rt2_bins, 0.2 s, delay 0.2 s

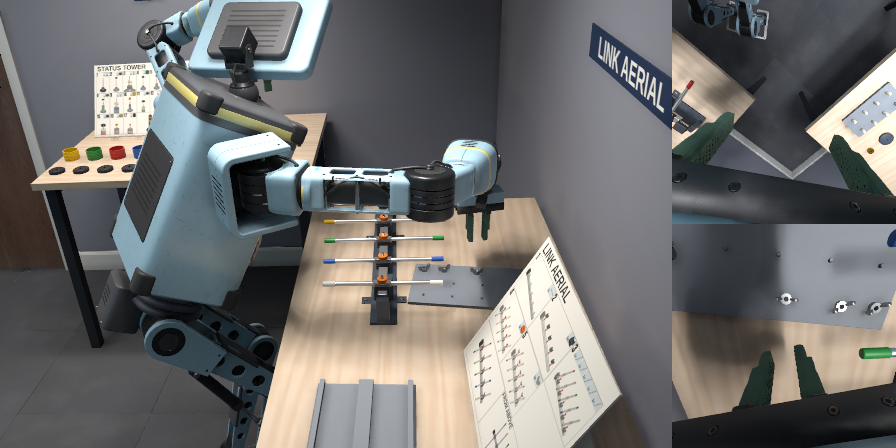R 580 -287 843, 0 0 -100, -94 34 0, 24. L 289 356 1136, 0 0 -100, 0 100 0, 110. Base. Camera -296 -1437 1628, 36 81 -46, 90 -43 -7

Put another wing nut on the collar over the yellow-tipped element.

0 142 87 118 127 127 114 198 128 128 128 128 128 128 0 128 128 128
